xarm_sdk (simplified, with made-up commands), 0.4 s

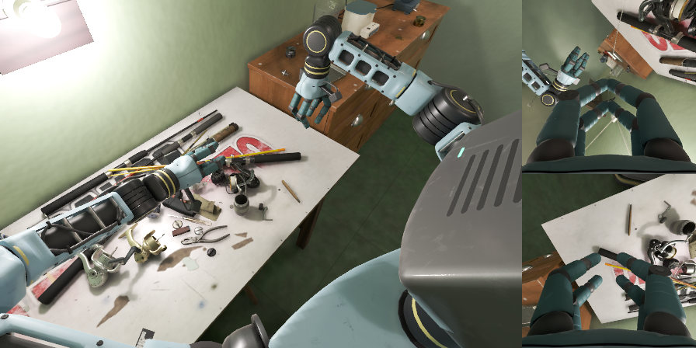R 574 -166 229, -4 -1 -100, -17 98 0, 20, tips 19 -18 131, 19 18 131, -19 18 131, -19 -18 131. L 526 109 234, 50 -84 -20, 59 51 -63, 0, tips 19 3 130, 19 -7 131, -19 -6 130, -19 4 131. Camera 60 190 734, 58 -25 -78, -36 -93 3
right.set_servo_cartesian([574.2, -166.3, 228.7, 180.0, -2.2, -170.0])
right.set_gripper_position(152)
right.move_thumb(18.6, -18.1, 130.6)
right.move_index(18.6, 18.1, 131.0)
right.move_middle(-18.6, 17.9, 131.1)
right.move_ring(-18.6, -17.9, 131.1)
left.set_servo_cartesian([525.9, 108.7, 234.1, -107.9, 48.6, -162.7])
left.set_gripper_position(0)
left.move_thumb(18.6, 2.9, 130.3)
left.move_index(18.6, -6.6, 131.0)
left.move_middle(-18.6, -5.7, 130.3)
left.move_ring(-18.6, 4.0, 130.6)

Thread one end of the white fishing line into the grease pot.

right.set_gripper_position(154)
right.move_thumb(18.6, -17.4, 130.7)
right.move_index(18.6, 18.5, 131.0)
right.move_middle(-18.6, 17.6, 131.0)
right.move_ring(-18.6, -17.6, 131.1)
left.set_servo_cartesian([532.4, 121.2, 205.7, -106.8, 47.6, -160.9])
left.move_thumb(18.6, -18.9, 116.1)
left.move_index(18.6, 25.0, 108.3)
left.move_middle(-18.6, 25.3, 108.2)
left.move_ring(-18.6, -27.4, 107.4)
